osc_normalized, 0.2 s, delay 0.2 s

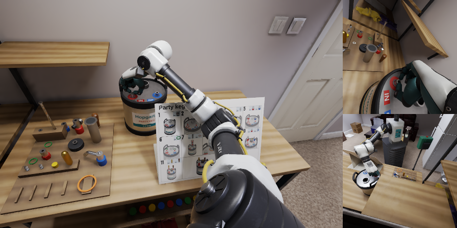R 521 -488 202, 5 -3 -100, 97 23 4, 2, tips 18 34 106, 19 59 108, 6 44 69, -10 41 61, -21 40 55. Base. Head -56 38. Camera 82 -77 609, 38 -65 -65, -83 -56 7

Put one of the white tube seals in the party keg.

[0.001, 0.000, 0.002, 0.000, 0.000, 0.000, 1.00, 0.000, 0.000, 0.000, 0.000, 0.000, 0.000, 0.000, 0.000, 0.000, 0.000, 0.000, 0.000, 0.000, 0.000, 0.000, 0.000, 0.000, 0.000, 0.000, 0.000]
